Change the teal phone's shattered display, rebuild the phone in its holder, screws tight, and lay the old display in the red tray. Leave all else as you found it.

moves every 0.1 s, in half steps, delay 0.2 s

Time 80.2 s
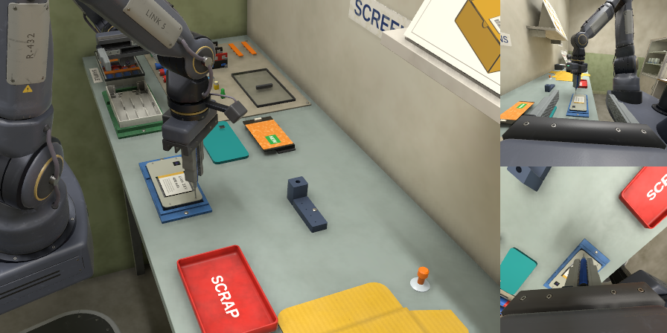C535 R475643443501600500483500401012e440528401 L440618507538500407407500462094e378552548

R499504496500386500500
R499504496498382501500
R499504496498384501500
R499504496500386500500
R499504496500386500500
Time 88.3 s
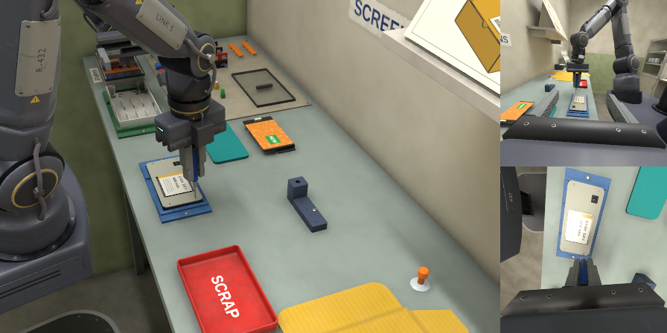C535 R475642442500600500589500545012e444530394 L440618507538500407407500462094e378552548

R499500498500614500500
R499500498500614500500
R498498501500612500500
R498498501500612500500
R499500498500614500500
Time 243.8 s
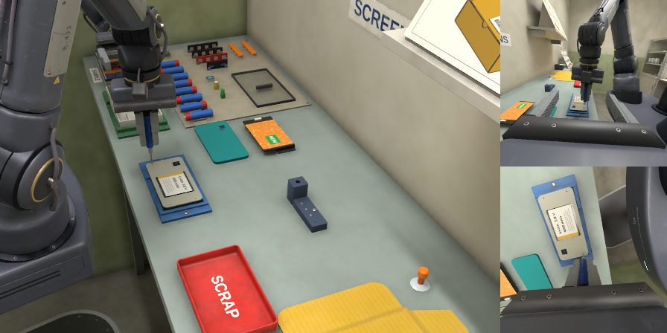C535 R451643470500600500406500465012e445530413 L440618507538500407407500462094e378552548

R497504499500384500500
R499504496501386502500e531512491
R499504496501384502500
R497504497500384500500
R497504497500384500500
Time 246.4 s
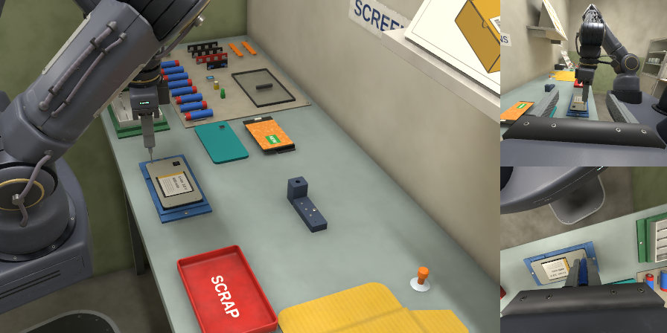C535 R451643470500600500480500598012e474548404 L440618507538500407407500462094e378552548

R499496498500588500500
R497498499500608500500
R497498499500614500500e474480505
R499498498500614500500
R499500498500612500500
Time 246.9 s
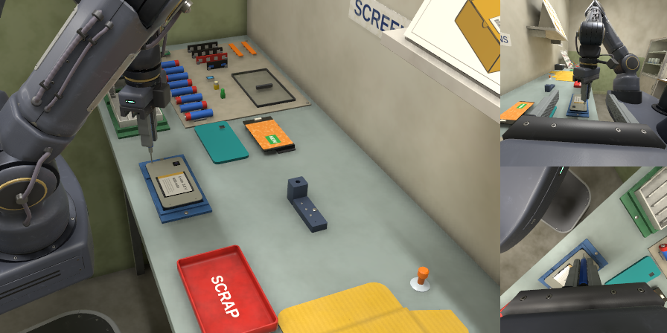C535 R451642470500600500545500589012e468542405 L440618507538500407407500462094e378552548

R499498498500614500500
R499498498500612500500
R499498498500612500500
R497500499500610500500
R499500496500612500500e483488506
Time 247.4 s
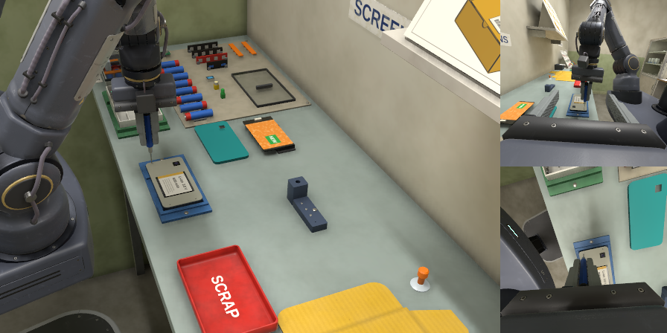C535 R451642470500600500600500503012e460537407 L440618507538500407407500462094e378552548

R499498498500614500500
R497498499500612500500
R497500499500612500500
R499500498500614500500
R499498498500612500500
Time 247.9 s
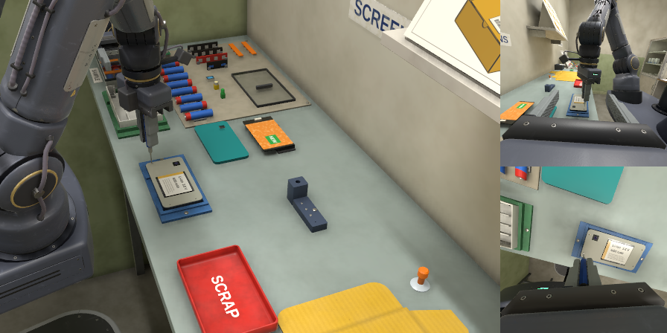C535 R451642470500600500551500414012e455534409 L440618507538500407407500462094e378552548

R499498498500612500500
R499498498500614500500e483494506
R499500498499614498500
R499500498499612498500
R497498499500612500500
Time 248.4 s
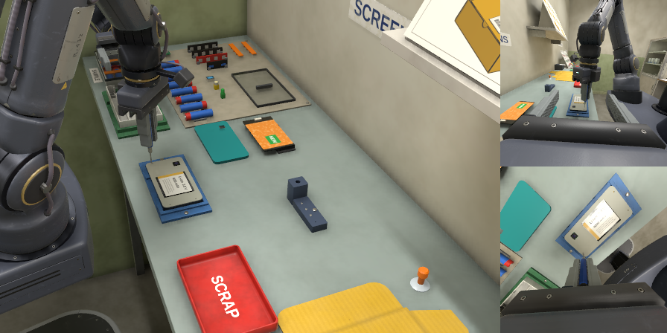C535 R451642470500600500449500414012e449531411 L440618507538500407407500462094e378552548

R499498498502606499500
R499502498502564499500
R499506498500516500500
R499506498500456500500
R497504499500410500500
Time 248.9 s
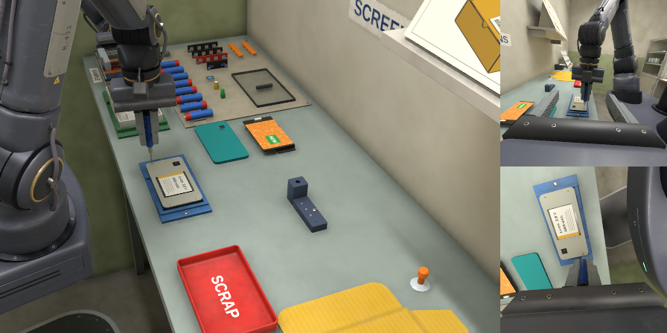C535 R451643470500600500402500478012e445530413 L440618507538500407407500462094e378552548

R497504499500390500500e529512493
R497504499500384500500
R499504498501384502500
R499504498501384502500
R497504497500386500500
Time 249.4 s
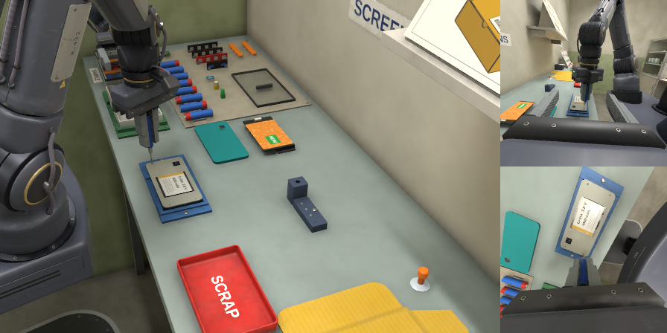C535 R451643470501600500454500411012e450532411 L440618507538500407407500462094e378552548

R497504497500386500500
R497504497500386500500
R497504497498384501500
R497504499498384501500e535518495
R499504496499386503500
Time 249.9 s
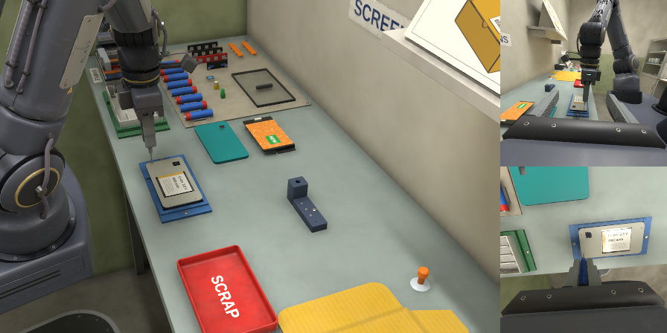C535 R451643470501600501555500417012e456534409 L440618507538500407407500462094e378552548

R499504496501386502500
R499504496500386500500
R499504496500384500500
R499504498498384501500
R499504498498382501500e537526497
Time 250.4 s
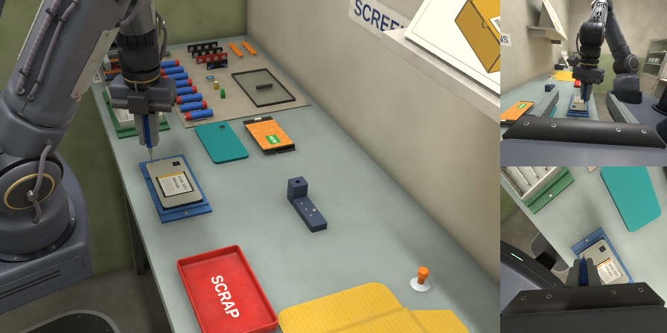C535 R451643470500600501600499508012e463538406 L440618507538500407407500462094e378552548

R499504496500386500500
R499504496500386500500
R499504496500386500500
R499504498500386500500e537532497
R499504498500394500500
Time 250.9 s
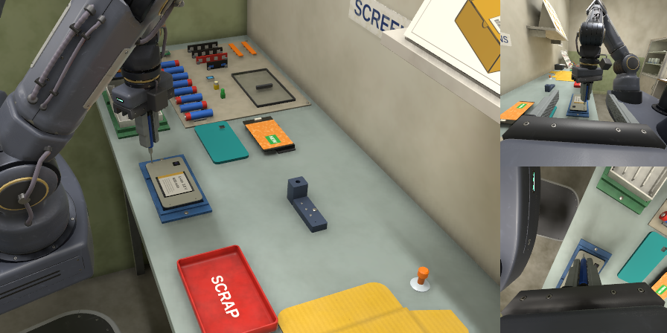C535 R451643470500600500539500592012e471544405 L440618507538500407407500462094e378552548

R499504498500432500500
R499504498500476500500
R499504496500494500500
hold
hold
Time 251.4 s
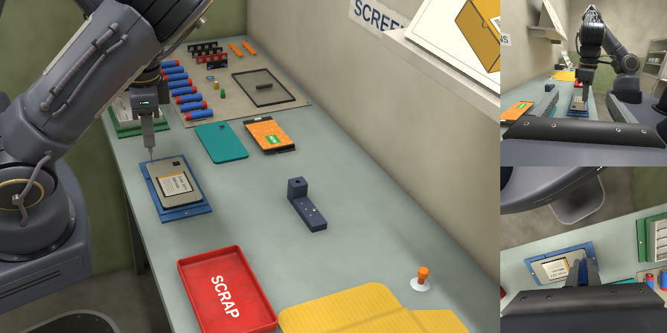C535 R451643470500600500480500598012e475548404 L440618507538500407407500462094e378552548

R499500498
R499496498500506500500
R499496498500546500500
R499496498500590500500
R497498499500608500500
R497498499500612500500e476480505
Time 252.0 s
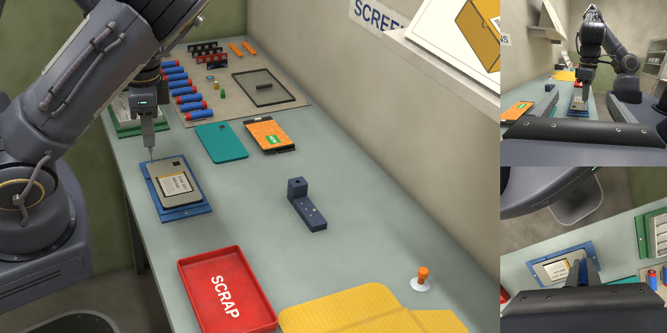C535 R451642469500600500504500600012e472545404 L440618507538500407407500462094e378552548

R499498498500612500500
R499500498500612500500
R499500498500614500500
R499498496500612500500
R499498498500612500500
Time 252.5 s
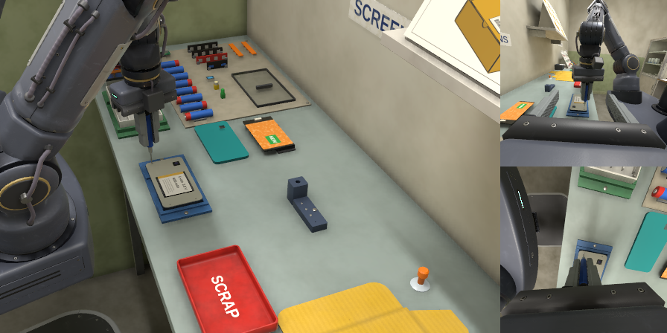C535 R451642469500600500589500545012e464539406 L440618507538500407407500462094e378552548

R497500499500610500500
R497500499502610499500
R499498498502612499500e482490504
R499498498500614500500
R499498498500612500500
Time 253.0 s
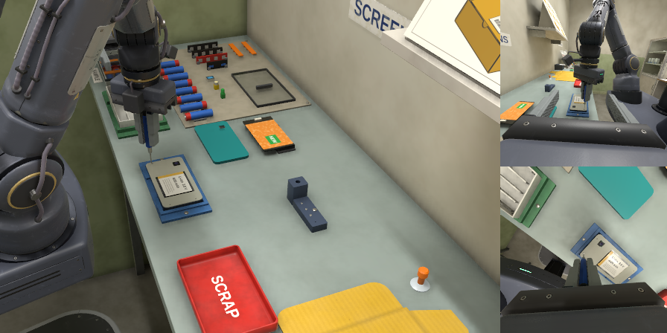C535 R451642469500600500583500444012e457535408 L440618507538500407407500462094e378552548

R499498498500612500500
R497500499500612500500
R497500499500612500500
R499498498500610500500
R499498498502612499500
